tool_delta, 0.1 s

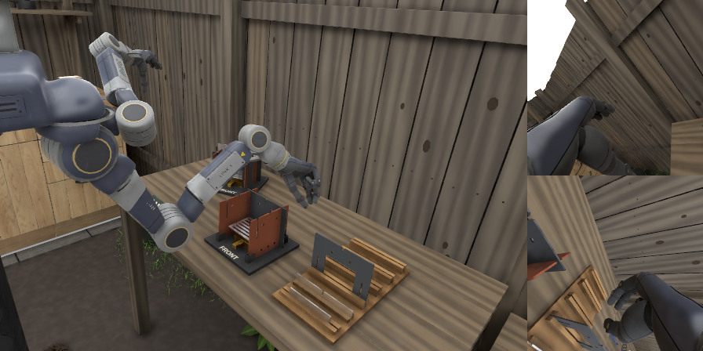R 151 471 864, 44 81 -39, 66 0 75, 20, tips 15 29 125, 24 64 125, 6 64 125, -10 40 66, -22 39 60. L -382 246 1304, 15 84 52, -23 54 -81, 96, tips 15 12 123, 21 -106 124, 4 -106 125, -13 -107 122, -28 -104 102. Base. Camera 695, 3 42 91, 100 -6 0

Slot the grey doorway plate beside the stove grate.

R463492538502500503501t500500500i500501500m500500500r500500500l500500500 L500500500500500500500 B500500500
